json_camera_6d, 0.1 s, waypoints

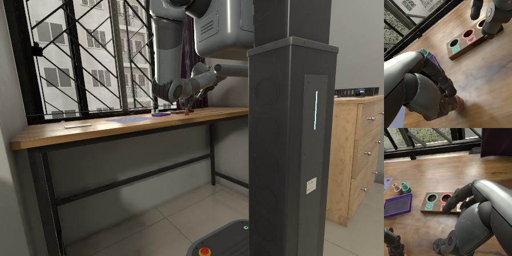R 24 -187 1147, -49 80 -35, -50 7 86, 28, tips 17 16 124, 26 77 125, 6 44 75, -13 40 66. L -25 -116 1047, -1 98 20, 75 14 -65, 5, tips 17 -38 123, 24 -55 124, 6 -62 124, -14 -43 56. Base. Camera 854, -5 -99 -16
{"right": {"position": [0.024, -0.187, 1.147], "rotation": [-0.714, -0.598, -0.365, -0.501, 0.072, 0.863], "gripper": 0.028, "thumb": [0.017, 0.016, 0.124], "index": [0.026, 0.077, 0.125], "middle": [0.006, 0.044, 0.075], "ring": [-0.013, 0.040, 0.066]}, "left": {"position": [-0.025, -0.116, 1.047], "rotation": [0.662, -0.141, 0.737, 0.750, 0.137, -0.647], "gripper": 0.005, "thumb": [0.017, -0.038, 0.123], "index": [0.024, -0.055, 0.124], "middle": [0.006, -0.062, 0.124], "ring": [-0.014, -0.043, 0.056]}, "base": [0.000, 0.000, 0.000]}

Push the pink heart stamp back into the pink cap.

{"right": {"position": [0.023, -0.187, 1.147], "rotation": [-0.715, -0.597, -0.365, -0.502, 0.075, 0.862], "gripper": 0.029, "thumb": [0.017, 0.016, 0.124], "index": [0.026, 0.077, 0.125], "middle": [0.006, 0.043, 0.075], "ring": [-0.013, 0.041, 0.065]}, "left": {"position": [-0.025, -0.116, 1.047], "rotation": [0.660, -0.139, 0.738, 0.751, 0.134, -0.646], "gripper": 0.000, "thumb": [0.018, -0.056, 0.116], "index": [0.024, -0.050, 0.122], "middle": [0.006, -0.048, 0.118], "ring": [-0.013, -0.043, 0.056]}, "base": [0.000, 0.000, 0.000]}
